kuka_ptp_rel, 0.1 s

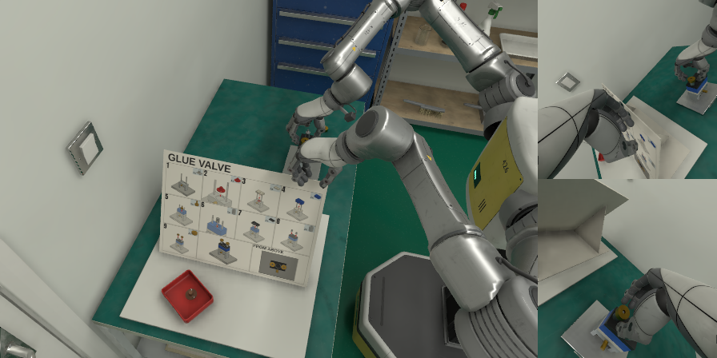R joints 114 58 -109 109 -105 50 -105, 609 -115 158, 1 -1 -100, 99 15 1, 33, tips 15 26 134, 25 75 135, 6 75 135, -11 43 71. L joints 114 80 -88 134 85 -64 66, 551 171 317, 0 0 -100, -95 30 0, 24, tips 15 -30 134, 25 -71 135, 6 -71 135, -11 -72 131. Torso joints 642. Base. Camera 537 730 963, 13 -63 -77, -97 -23 2

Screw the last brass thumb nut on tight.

R: PTP_REL {A1 0.40, A2 0.21, A3 0.19, A4 -0.13, A5 0.76, A6 0.24, A7 -0.65}
R: GRIP(33.7)
R: SET_thumb({thumb_x 0.1, thumb_y -1.2, thumb_z 0.0})
R: SET_index({index_x 0.0, index_y 1.1, index_z 0.0})
R: SET_middle({middle_x 0.0, middle_y 1.0, middle_z 0.0})
L: GRIP(24.1)
